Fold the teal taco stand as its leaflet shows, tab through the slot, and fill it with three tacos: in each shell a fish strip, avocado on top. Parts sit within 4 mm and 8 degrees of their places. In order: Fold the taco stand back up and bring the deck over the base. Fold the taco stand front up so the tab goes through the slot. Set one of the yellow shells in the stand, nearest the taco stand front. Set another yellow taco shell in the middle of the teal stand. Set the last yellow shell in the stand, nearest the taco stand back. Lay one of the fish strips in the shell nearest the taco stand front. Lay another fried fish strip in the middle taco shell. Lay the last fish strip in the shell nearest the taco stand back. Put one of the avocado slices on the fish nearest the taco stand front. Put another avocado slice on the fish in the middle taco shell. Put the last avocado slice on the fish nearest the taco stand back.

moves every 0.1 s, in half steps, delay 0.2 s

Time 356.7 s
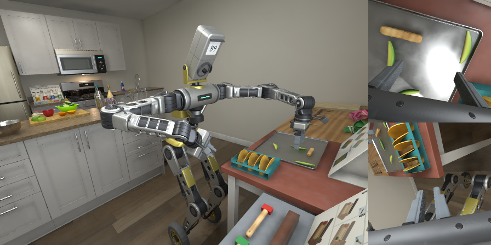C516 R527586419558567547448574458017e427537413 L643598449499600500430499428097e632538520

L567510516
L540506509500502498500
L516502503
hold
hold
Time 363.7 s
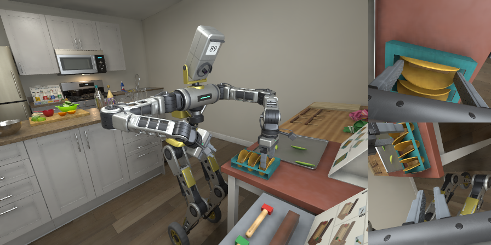C516 R527586419558567547448574458017e427537413 L590605424500600501431500428094e615542491

L529466539500490500500
L546482560500484500500
L555494574500480500500e553490576
L559500580500480500500e547488582
L559502580500480500500e541496583
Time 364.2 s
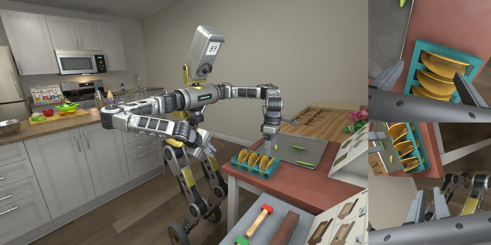C516 R527586419558567547448574458017e427537413 L598594435500600500438500422094e622536500

L557508580502480500500
L557516578502480500500
L559524578500480500500
L559526578500478500500
L555524576502480500500
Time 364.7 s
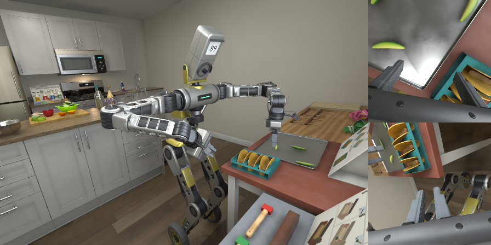C516 R527586419558567547448574458017e427537413 L612595455500600500452500412094e633536524

L550522568502482500500
L540518553500486500500
L527512535500490500500
L513506516
hold
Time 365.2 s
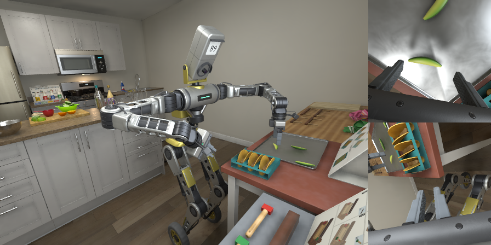C516 R527586419558567547448574458017e427537413 L626602475500600500470500405094e635538545

L500500500
hold
L500504500500500500497
L498518500500498500496
L496530500
L498536500500500500497
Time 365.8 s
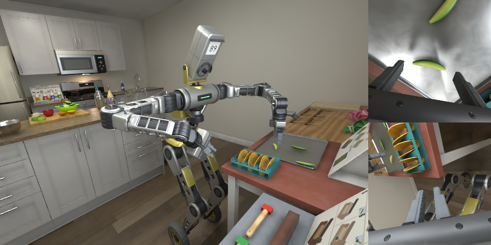C516 R527586419558567547448574458017e427537413 L627603476500600500471500404090e634539547

L498534500
L500526500
L500516498
L500508500e500498494
Le500494496
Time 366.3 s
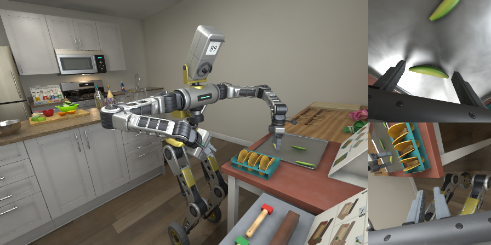C516 R527586419558567547448574458017e427537413 L627612476500600500471500404087e634542546

hold
hold
L500500500500500500497
L500498500500500500496
hold
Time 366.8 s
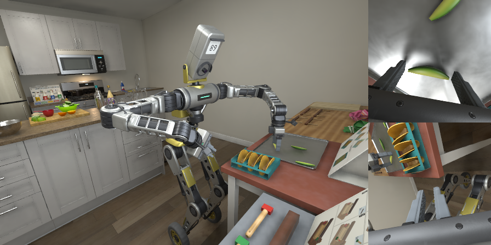C516 R527586419558567547448574458017e427536413 L627612476500600500471500404087e634541546

L500500500500500500497
hold
L500500500500500500497
hold
L500500500500500500497
